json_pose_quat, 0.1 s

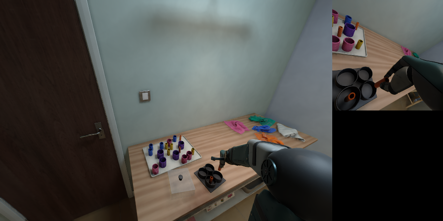R 516 -144 924, 3 -1 -100, 94 -33 3, 4, tips 15 33 124, 16 60 125, 7 45 64. Base. Camera 32 177 1530, 90 4 -44, 4 -100 0
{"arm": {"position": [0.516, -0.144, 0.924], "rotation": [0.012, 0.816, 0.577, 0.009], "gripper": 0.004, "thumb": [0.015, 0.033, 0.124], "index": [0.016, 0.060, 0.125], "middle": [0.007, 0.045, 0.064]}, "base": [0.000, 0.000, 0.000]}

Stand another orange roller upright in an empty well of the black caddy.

{"arm": {"position": [0.516, -0.144, 0.916], "rotation": [0.011, 0.817, 0.577, 0.010], "gripper": 0.000, "thumb": [0.016, 0.040, 0.122], "index": [0.016, 0.055, 0.124]}}
